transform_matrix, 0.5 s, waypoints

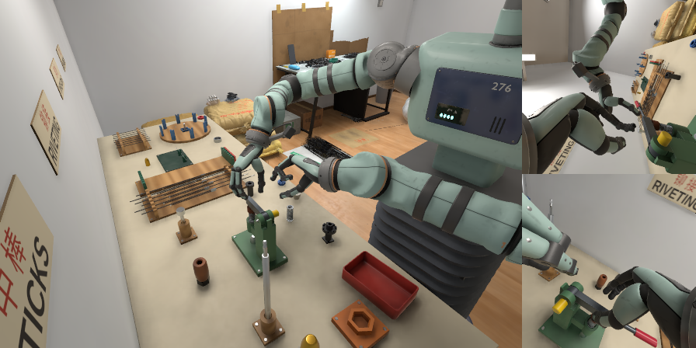R 518 -256 184, 3 34 -94, 100 -9 0, 31, tips 13 17 104, 18 61 106, 4 61 105. L 495 -181 233, 50 -49 -71, 11 85 -51, 19, tips 13 -17 104, 13 -61 105, 5 -36 62. Camera 806 206 578, -48 -70 -53, -81 58 -4
right matrix: 0.083 0.996 0.030 0.518 0.936 -0.088 0.341 -0.256 0.342 0.000 -0.940 0.184; gripper: 0.031; thumb: 0.013 0.017 0.104; index: 0.018 0.061 0.106; middle: 0.004 0.061 0.105
left matrix: -0.858 0.110 0.502 0.495 -0.177 0.854 -0.489 -0.181 -0.483 -0.508 -0.713 0.233; gripper: 0.019; thumb: 0.013 -0.017 0.104; index: 0.013 -0.061 0.105; middle: 0.005 -0.036 0.062

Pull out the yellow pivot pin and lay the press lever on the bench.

right matrix: 0.082 0.996 0.031 0.519 0.936 -0.088 0.341 -0.257 0.342 0.001 -0.940 0.177; thumb: 0.013 0.017 0.105; middle: 0.004 0.060 0.105
left matrix: -0.954 0.093 0.286 0.487 0.025 0.973 -0.230 -0.187 -0.300 -0.213 -0.930 0.179; index: 0.013 -0.062 0.105
